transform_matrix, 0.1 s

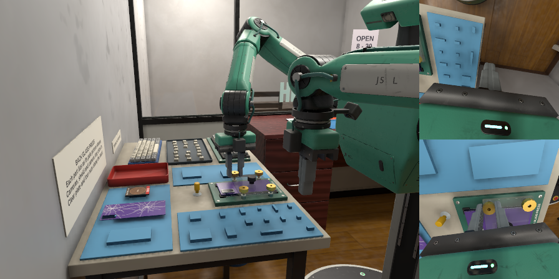R 515 -57 45, 0 0 -100, -99 -12 0, 23. L 447 258 137, 1 0 -100, -2 100 0, 0. Base. Camera 692 735 377, -12 -95 -27, -99 13 -1
right matrix: 0.118 -0.993 0.002 0.515 -0.993 -0.118 0.005 -0.057 -0.004 -0.002 -1.000 0.045; gripper: 0.023
left matrix: -1.000 -0.024 0.006 0.447 -0.024 1.000 0.002 0.258 -0.006 0.001 -1.000 0.137; gripper: 0.000
base: 0.000 0.000 0.000

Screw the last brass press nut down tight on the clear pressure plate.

right matrix: 0.561 -0.828 0.003 0.515 -0.828 -0.561 -0.002 -0.058 0.003 -0.002 -1.000 0.045; gripper: 0.037
left matrix: -1.000 -0.024 0.006 0.447 -0.024 1.000 0.003 0.257 -0.006 0.002 -1.000 0.137
